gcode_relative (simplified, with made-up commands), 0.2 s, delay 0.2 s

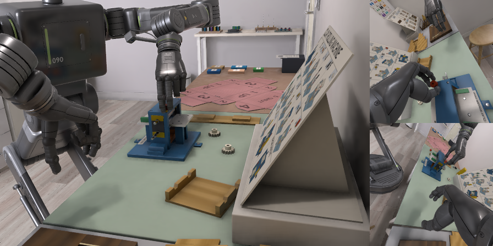R 585 -257 123, 0 -1 -100, -25 97 0, 65, tips 15 7 124, 24 87 125, 6 86 125, -10 40 66, -21 39 59. L 503 49 134, 0 0 -100, -74 67 0, 14, tips 25 -31 123, 23 -66 126, 5 -55 122, -10 -41 57, -22 -41 51. Base. Camera 1171 -513 402, -69 64 -34, 70 72 -5

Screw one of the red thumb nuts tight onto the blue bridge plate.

T1 G91 G1 X0.0 Y0.0 Z0.0 A0.0 B0.0 C0.0 S64.8
T2 G91 G1 X0.0 Y-0.3 Z0.0 A0.0 B0.0 C0.0 S29.4
T2 M100 (thumb) -1.8 -0.1 0.2
T2 M100 (index) 0.5 1.1 0.0
T2 M100 (middle) 0.7 4.3 0.9
T2 M100 (ring) 0.1 0.4 3.8
T2 M100 (little) 0.8 1.3 3.3
